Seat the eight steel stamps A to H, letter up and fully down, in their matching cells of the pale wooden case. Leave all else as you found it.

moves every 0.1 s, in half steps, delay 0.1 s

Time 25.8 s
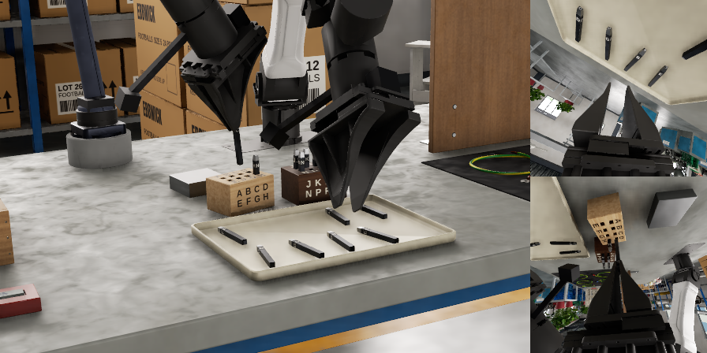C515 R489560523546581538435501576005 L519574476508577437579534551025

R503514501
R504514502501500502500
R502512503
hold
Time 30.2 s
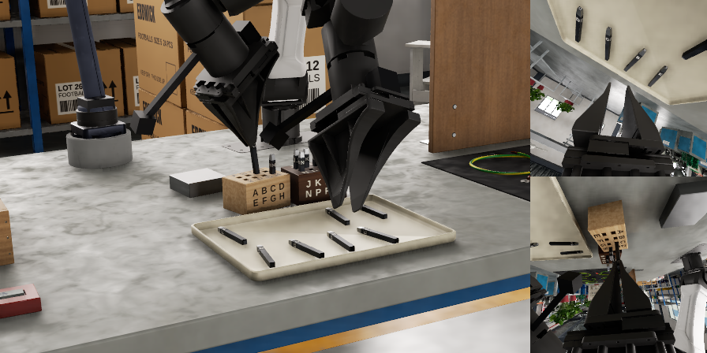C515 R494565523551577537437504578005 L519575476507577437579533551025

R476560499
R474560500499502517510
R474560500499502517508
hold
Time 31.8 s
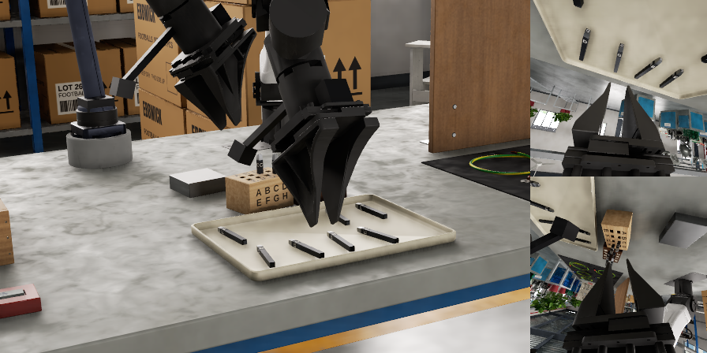C515 R488558522555582512431537562025 L512577472527581448584507554025

R478482495446484482500 L490508499508500490500
R476478496443482481500
R479478497443482481500
R479480497446484482500 L500504500
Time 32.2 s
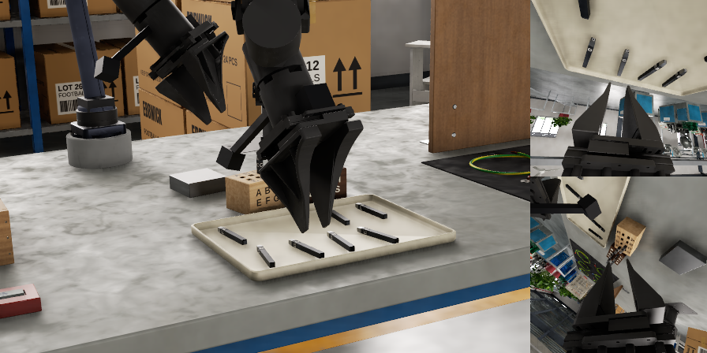C515 R483555521565575489431564535025 L510578471531582452584500554025

R481482495449484482500
R481482495454486483500
R486486497467490488500
R490490499478492490500
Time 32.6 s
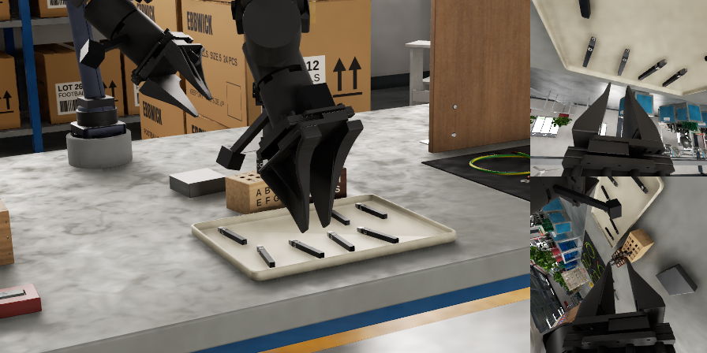C515 R480552521574562474437578505025 L510578471531582452584500554025

hold
hold
R498496501497500499500
hold
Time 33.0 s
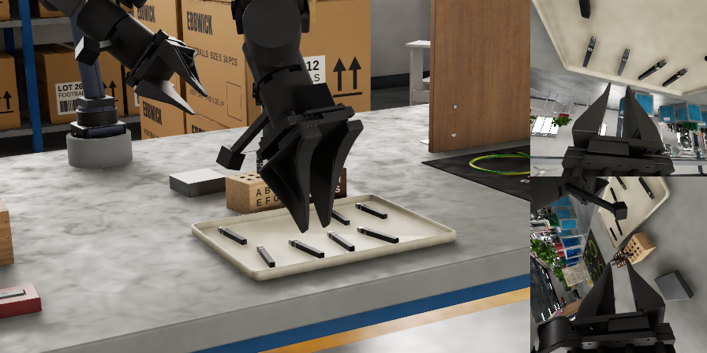C515 R479552520576558472439579499025 L510578471531582452584500554025

hold
L502512499500498500500
L502518499497498499500
L499532498
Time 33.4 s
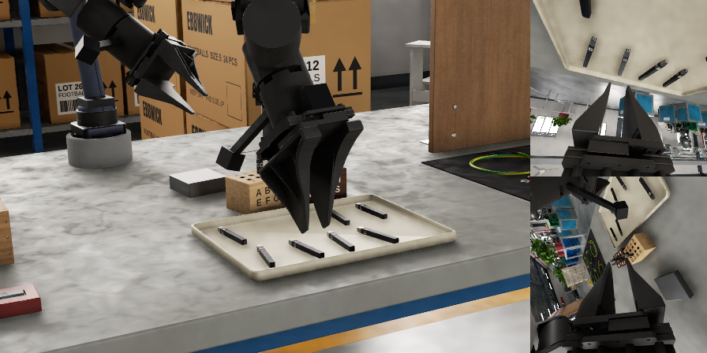C515 R479552521576558471439579498025 L510578471531581451584501554025

L504538502
L500524500
L499514498
hold
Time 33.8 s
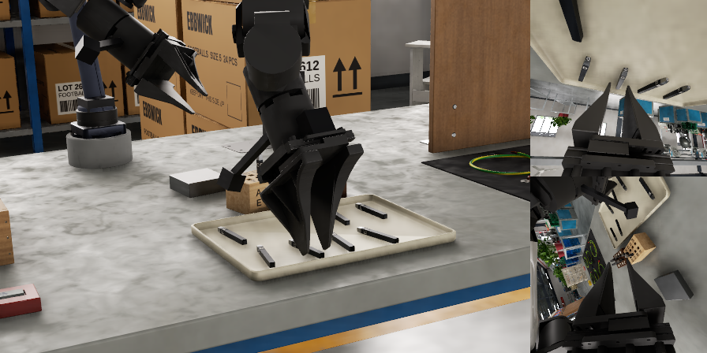C515 R479552521576558471439579498025 L511584471531581451584500554025

L503504501500498500475
hold
L500504500
hold
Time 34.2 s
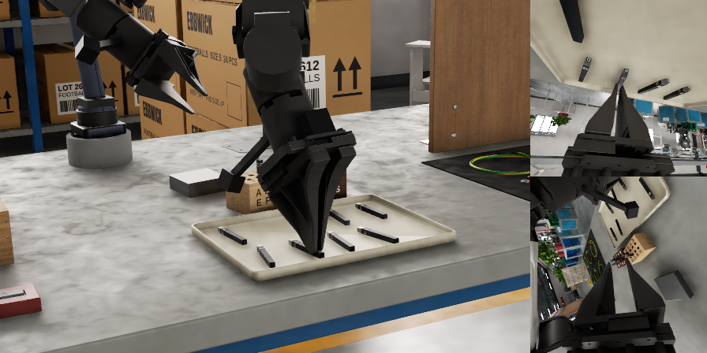C515 R479552521576558471439579498025 L510584471531581451584501554005

L504500500
L502482499498500501500
L492460503499500506500
L485442526503498520500
L479432550507494534500
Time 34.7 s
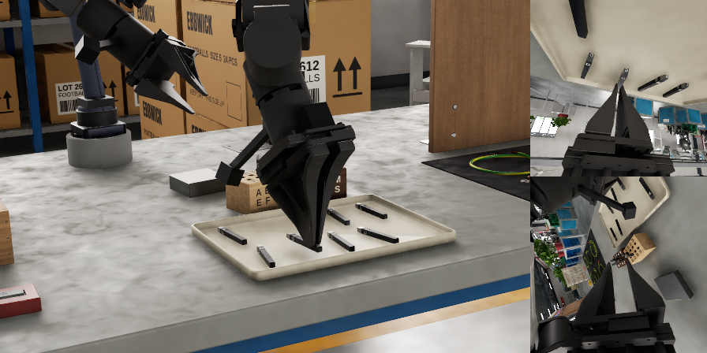C515 R479552521576558471439579498025 L510581472529583452584502555005

L474428568507492545500
R502496499 L468432574507492552500
R511496495501498497500 L463438581509492556500
R524494492502496499500 L462442583510492557500
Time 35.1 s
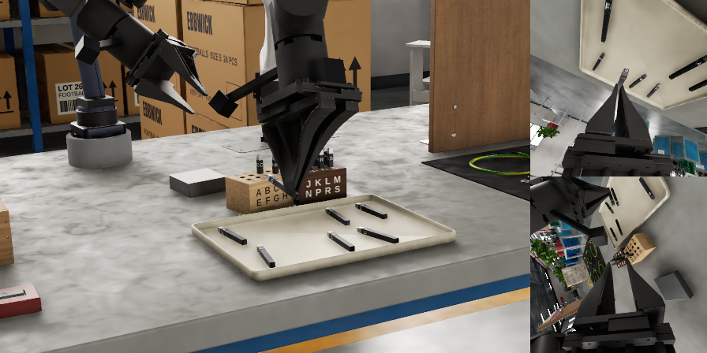C515 R479552520576558471439579498025 L505569485504590457577524559005

R540496480503494498500 L462448580510492555500
R548498471503494498515 L468452569510492550500
R540500470503494498500 L477462550507494538500
R530498479 L485472533503496524500
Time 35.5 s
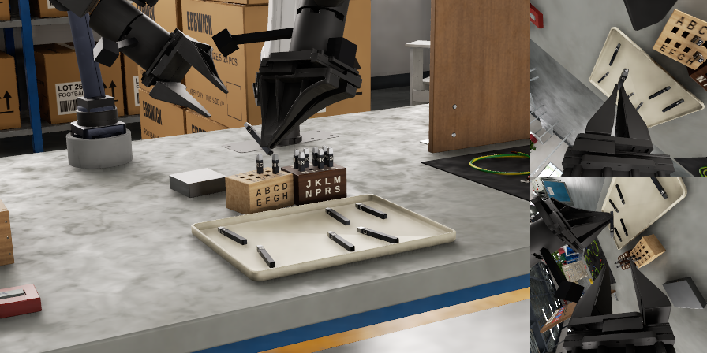C515 R486551516578558475440580498040 L498561499474589463562544565005

R517496489 L492482517500498512500
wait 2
R504498500
R504498500500498500500
hold
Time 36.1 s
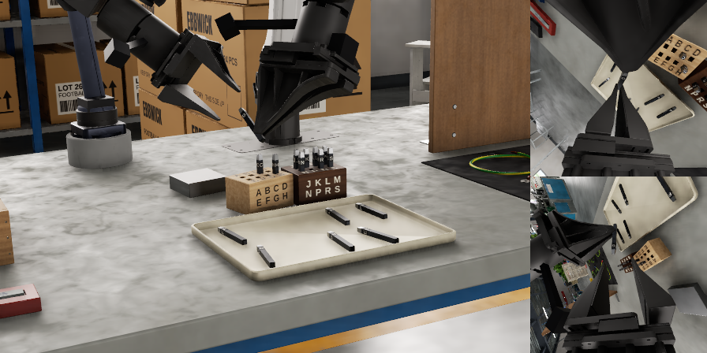C515 R488551515578558476440580497040 L497559502468588464558548566005

hold
hold
R505512490497498499500
R509522480496496500500
R515520474496498500500
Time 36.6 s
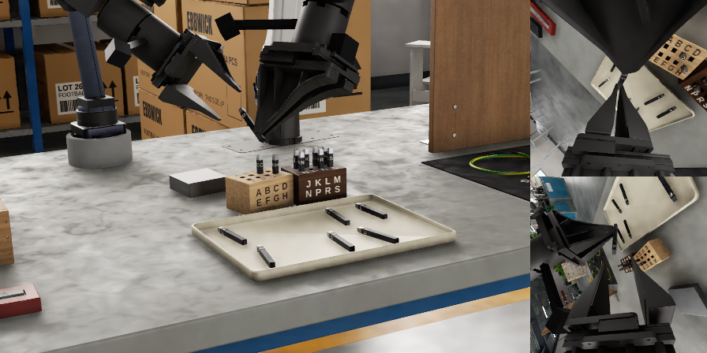C515 R489551514579557477440580496040 L497559502468588464558548566005

R522512475496498498500
R520508478
R515504486
R510498494
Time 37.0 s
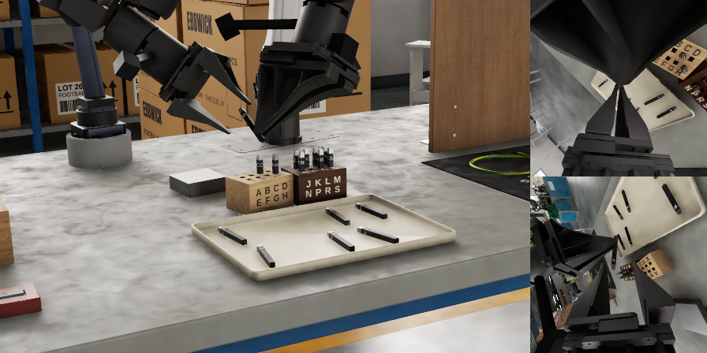C515 R492555509579556476441580494040 L497559502468588464558548566005

hold
hold
R503498498500500500460
hold
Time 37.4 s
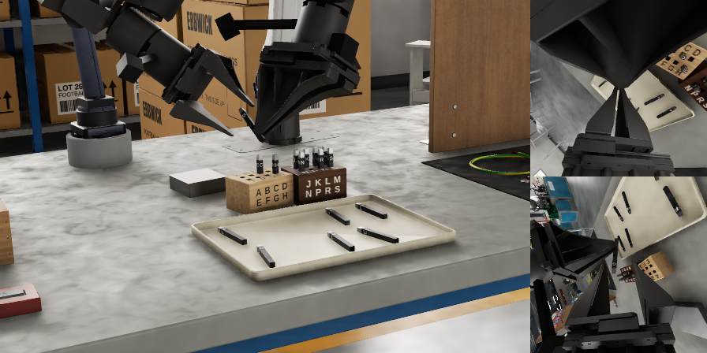C515 R492555508579556476441580494040 L497559502468588464558548566005

hold
R502504499
L499494503501500502500
hold
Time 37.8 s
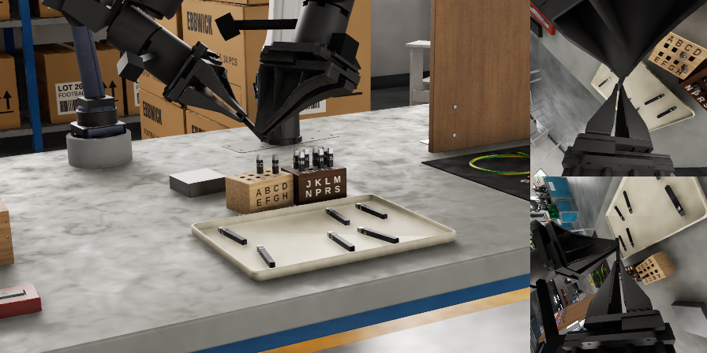C515 R493554508579556476441581494005 L497559501468588464558548566005

L499492503501500502520
hold
hold
L499496503
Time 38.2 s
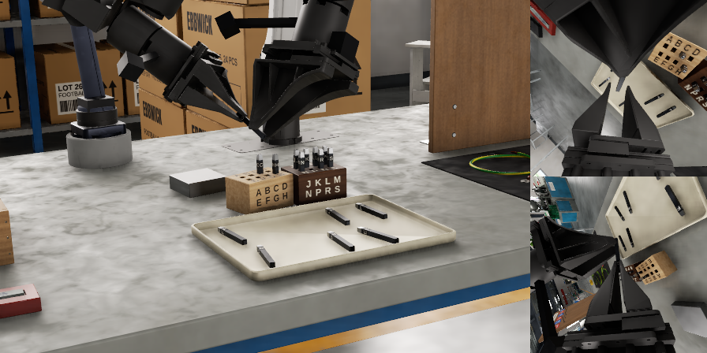C515 R493554508579556476441581495005 L497558502468588464558548566025

L501496502
L509498495
L514496489
L518496487
L516496492
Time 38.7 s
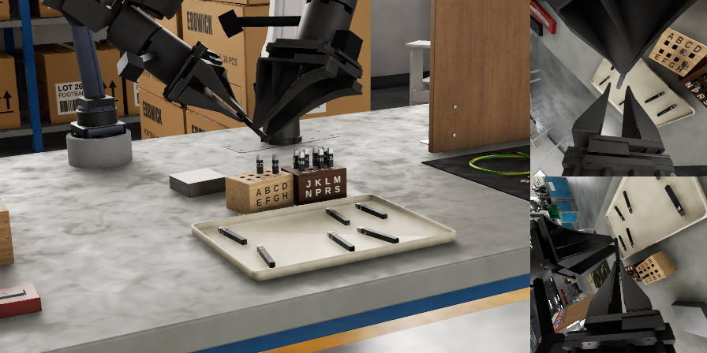C515 R493554508579556476441581495005 L498558501468588464558548566025

L510498496
hold
hold
R504504502507502503500 L508506490497502495500
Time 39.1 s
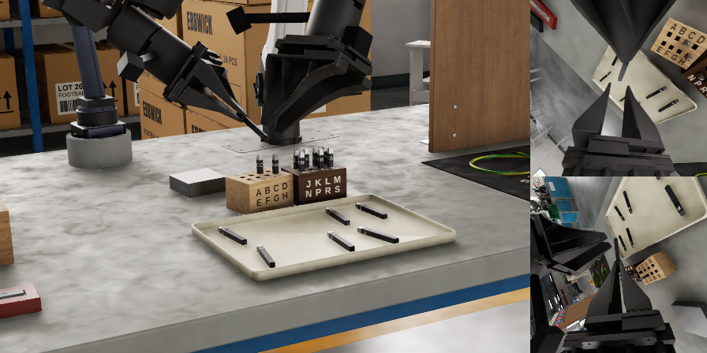C515 R493554508579556476441581495005 L500557500468588464558548566025

R506504506516506507500 L519512481494506490500
R507500507528512511500 L538520467489510479500
R508498509537514515500 L549526458487516471500
R509496515548518517500 L561532446481520462500
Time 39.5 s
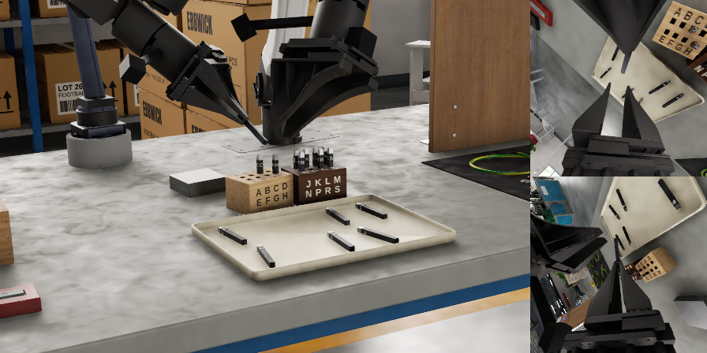C515 R493555510576562479438578505005 L503559496473588462563546562025

R510498520552518520500 L568536439481522458500
R511498521556520522500 L571544440480522456500
R510498520554520523500 L568550446482520459500
R510496520555520520500 L559552454485518465500
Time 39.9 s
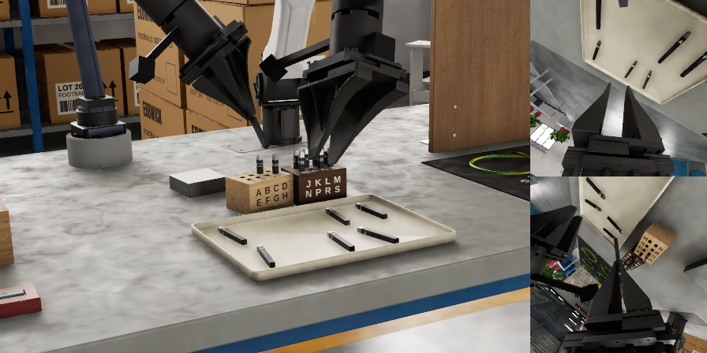C515 R495555513565576495431562537005 L516565486491588453582534546025

R507494519555520520500 L546552464488514472500
R507494519553520521500 L528546480494508483500
R509494518550518521500 L514536496
R509498518544516518500 L509524499
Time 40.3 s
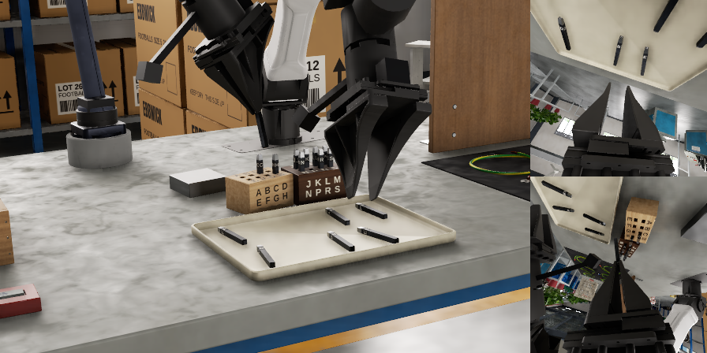C515 R497554517555582516431534564005 L524574479502584445591521535025

R508502514538514516500
R506506510532512513500 L503510501
R507510507525510510500
R505516504516506507500
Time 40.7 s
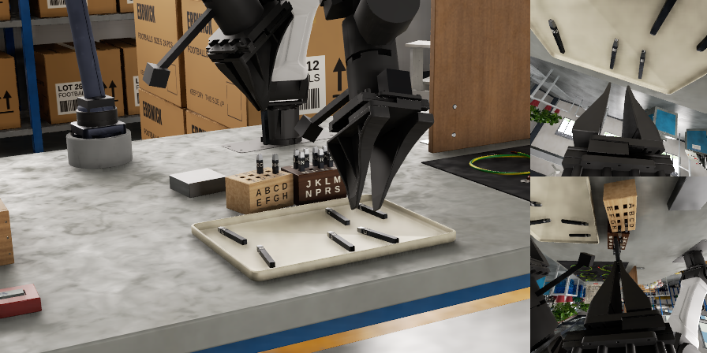C515 R498554520548581533436507576005 L524575478503584445591520535025

R503522501
hold
R500510500
hold
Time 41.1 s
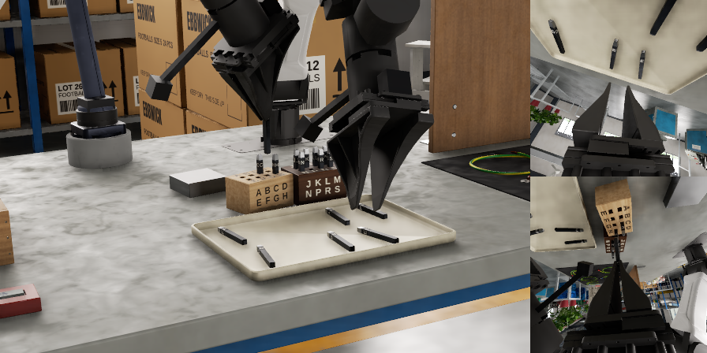C515 R499557521547580537437501578005 L525575478503584445591520535025

hold
R500510500501502497500
R500518500
R499522498
R503512501
